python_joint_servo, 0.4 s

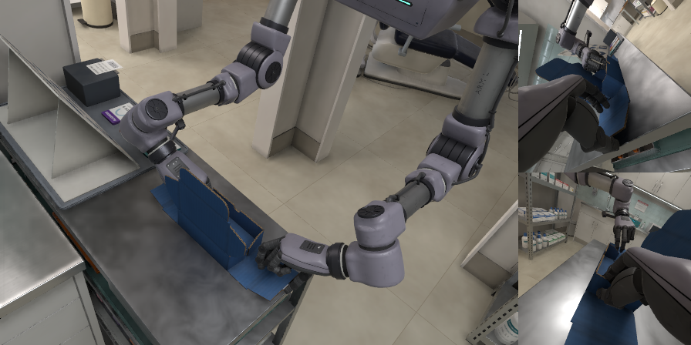R joints 17 -5 75 46 -102 -79, 416 -79 25, -25 22 -94, -1 97 23, 0, tips 17 42 123, 21 54 126, 5 54 125, -12 43 55, -28 40 51. L joints -6 8 100 62 -69 -92, 422 158 25, 36 -25 -90, -14 94 -32, 54, tips 11 -4 124, 23 -73 125, 5 -73 125, -11 -40 66, -27 -38 60. Torso joints 658. Base. Camera 815 371 697, -58 -45 -68, -71 69 15
right.servo_j([0.296, -0.087, 1.307, 0.811, -1.785, -1.386])
right.gripper.move(0.000)
right.move_thumb(0.017, 0.042, 0.123)
right.move_index(0.021, 0.054, 0.126)
right.move_middle(0.005, 0.054, 0.125)
right.move_ring(-0.012, 0.043, 0.055)
right.move_little(-0.028, 0.040, 0.051)
left.servo_j([-0.105, 0.146, 1.750, 1.083, -1.205, -1.605])
left.gripper.move(0.054)
left.move_thumb(0.011, -0.004, 0.124)
left.move_index(0.023, -0.073, 0.125)
left.move_middle(0.005, -0.073, 0.125)
left.move_ring(-0.011, -0.040, 0.066)
left.move_little(-0.027, -0.038, 0.060)
torso.move(0.658)
base.move(0.000, 0.000, 0.000)

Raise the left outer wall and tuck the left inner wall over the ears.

right.servo_j([0.299, -0.089, 1.274, 0.808, -1.774, -1.393])
right.move_thumb(0.017, 0.052, 0.119)
right.move_index(0.020, 0.044, 0.123)
right.move_middle(0.005, 0.047, 0.121)
left.servo_j([-0.110, 0.112, 1.800, 1.133, -1.228, -1.593])
left.gripper.move(0.026)
left.move_thumb(0.018, -0.034, 0.122)
torso.move(0.657)
